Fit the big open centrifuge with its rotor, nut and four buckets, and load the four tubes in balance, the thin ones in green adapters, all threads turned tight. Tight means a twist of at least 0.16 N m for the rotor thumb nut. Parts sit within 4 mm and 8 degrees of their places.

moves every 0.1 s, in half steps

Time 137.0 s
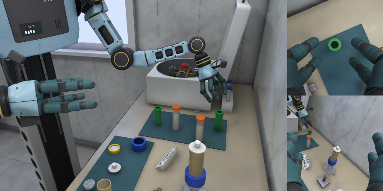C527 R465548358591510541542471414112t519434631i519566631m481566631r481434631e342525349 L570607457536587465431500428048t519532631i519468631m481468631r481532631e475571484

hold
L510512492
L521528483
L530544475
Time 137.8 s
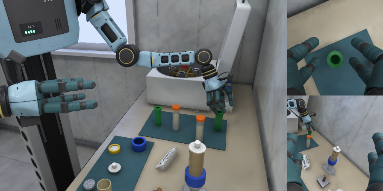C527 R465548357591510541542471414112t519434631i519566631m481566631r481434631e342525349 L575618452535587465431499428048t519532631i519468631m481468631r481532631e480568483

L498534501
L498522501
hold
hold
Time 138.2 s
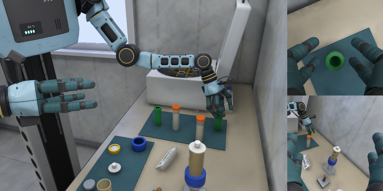C527 R465548358591510541542471414112t519434631i519566631m481566631r481434631e341525349 L575622452536587465431500428048t519532631i519468631m481468631r481532631e480567484

hold
hold
hold
hold
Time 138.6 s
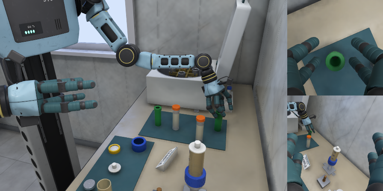C527 R465548358591510541542471414112t519434631i519566631m481566631r481434631e342525349 L575622452536587465431500428048t519532631i519468631m481468631r481532631e480567484

hold
hold
hold
Lm500506500r500493500
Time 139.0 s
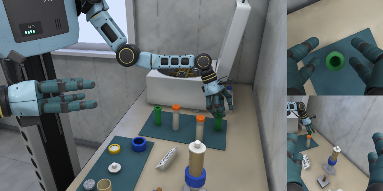C527 R465548358591510541542471414112t519434631i519566631m481566631r481434631e342525349 L575622452536587465431500428048t519532631i519468631m481468631r481532631e480567484

Lm500509502r500491502
Lr500491502
Lm500509501r500491501
Lm500511500r500488500
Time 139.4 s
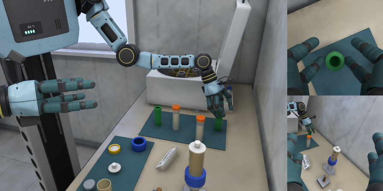C527 R465548358591510541542471414112t519434631i519566631m481566631r481434631e342525349 L575622452536587465431500428048t519532631i519468631m481476633r481523633e480567484

Lm500512499r500488499
Lm500512499r500487498
Lm500514498r500486497
hold
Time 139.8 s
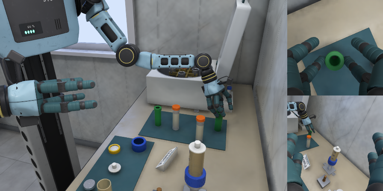C527 R465548358591510541542471414112t519434631i519566631m481566631r481434631e342525349 L575622452536587465431500428048t519532631i519468631m481477634r481522634e480567484

Lr500487497
hold
hold
L499476504
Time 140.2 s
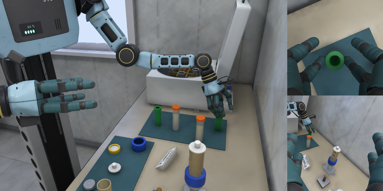C527 R465548358591510541542471414112t519434631i519566631m481566631r481434631e342525349 L575622452536587465431500428048t519532631i519468631m481477635r481522634e480567484

L495450509500498500500
L488422528500492500500
L477408548500486500500
L465404567500482500500
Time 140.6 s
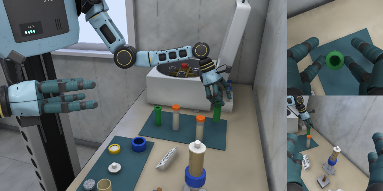C527 R465548357591510541542471414112t519434631i519566631m481566631r481434631e342525349 L573610457538587467434500424048t519532631i519468631m481477635r481522634e477569484

L460406578500478500500
L458410586500476500500
L458412588500474500500
L457412590500474500500
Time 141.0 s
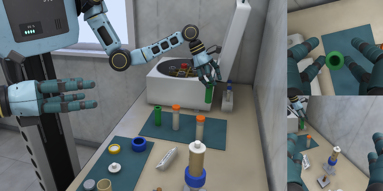C527 R465548358591510541542471414112t519434631i519566631m481566631r481434631e342525349 L567596469542586472444500417048t519532631i519468631m481477635r481522634e472573486

L457412590499474502500
L455412591501474502500
L456414594501472502500
L453424597502472501500
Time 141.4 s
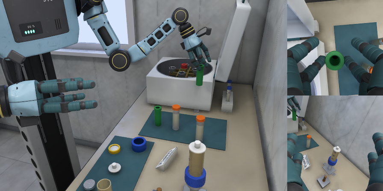C527 R465548358591510541542471414112t519434631i519566631m481566631r481434631e342525349 L559580486546586480459500409048t519532631i519468631m481477635r481522634e471574488

L452438603500470500500
L448458610499468502500
L444476616499466502500
L443492619499466502500
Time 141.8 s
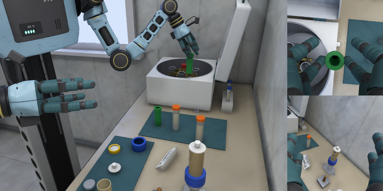C527 R465548358591510541542471414112t519434631i519566631m481566631r481434631e342525349 L552573502549586487474500403048t519532631i519468631m481477635r481522634e470575491

L441500619502466501500
L444514617502466501500
L446526610502468501500e467514524
L455536589501474502500e464514519
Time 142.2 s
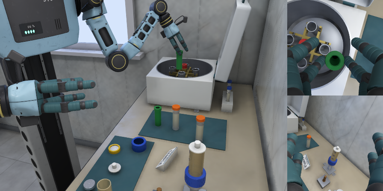C527 R465548358591510541542471414112t519434631i519566631m481566631r481434631e342525349 L542575524550586497495500400048t519532631i519468631m481477635r481522634e465577495

L467536568501480502500
L481526540
hold
L496504507500498500500
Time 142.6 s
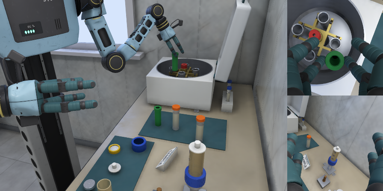C527 R465548358591510541542471414112t519434631i519566631m481566631r481434631e342525349 L539580530550587501502500400048t519532631i519468631m481477635r481522634e461579496

hold
hold
hold
L515498500
L533496501
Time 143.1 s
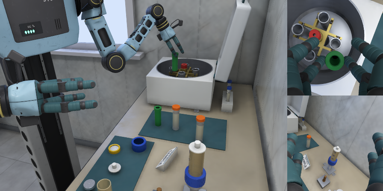C527 R465548358591510541542471414112t519434631i519566631m481566631r481434631e342525349 L539580530550587501502500400048t519532631i519468631m481477635r481522634e462578497

L548496500502500499500
L549498501
L535506501
L516516500
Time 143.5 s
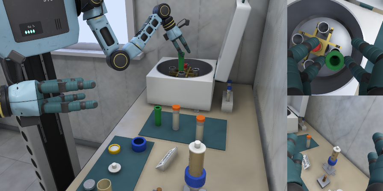C527 R465548358591510541542471414112t519434631i519566631m481566631r481434631e342525349 L547580530550587502502501400048t519532631i519468631m481477635r481522634e467577498

L504522501
L498526501
L498528501
L498532501
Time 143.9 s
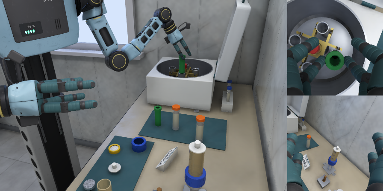C527 R465548358591510541542471414112t519434631i519566631m481566631r481434631e342525349 L548584530550587502502501400048t519532631i519468631m481477635r481522634e465577497

L499548502
L498564501
L498578501
L498578501
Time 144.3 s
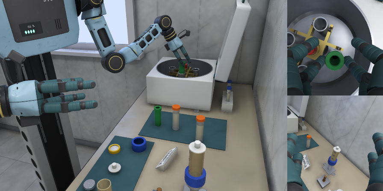C527 R465548358591510541542471414112t519434631i519566631m481566631r481434631e342525349 L548594530550587502502501400048t519532631i519468631m481477635r481522634e460579495

L498566501
L498546501
L498526501
hold
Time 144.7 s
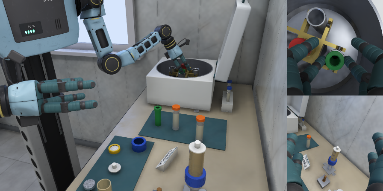C527 R465548358591510541542471414112t519434631i519566631m481566631r481434631e342525349 L548603530550587502502501400048t519532631i519468631m481477635r481522634e457579494

hold
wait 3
Lm500507499r500493499
Lm500499500r500501500
Lt500502500i500498500m500498500r500502500
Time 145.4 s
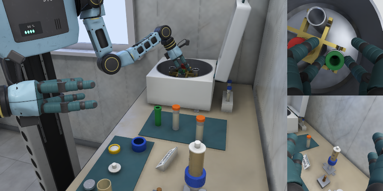C527 R465548357591510541542471414112t519434631i519566631m481566631r481434631e342525349 L548603530550586502502501400048t519532631i519468631m481476635r481523635e457579494

Lt500505500i500495500m500496499r500504499
Lt500503500i500497500m500496499r500504499
Lt500498500i500501500
Lt500495500i500504500m500495499r500506499
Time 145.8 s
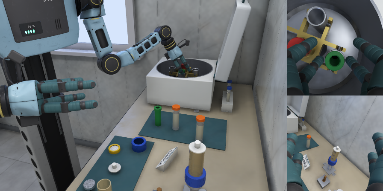C527 R465548358591510541542471414112t519434631i519566631m481566631r481434631e342525349 L548604530550587502502501400052t519534631i519465631m481472634r481527634e457579494

Lm500493498r500508498
Li500503500m500496498r500505498
Lm500499498r500502498
Lr500499499
hold
Lm500501499
hold
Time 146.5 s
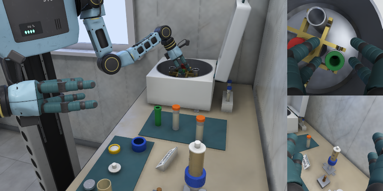C527 R465548358591510541542471414112t519434631i519566631m481566631r481434631e342525349 L548604530550586502502501400046t519531631i519469631m481469631r481532631e457579494

Le496502507
Le488506530
L499498502r500499500e477508556
Le470506573
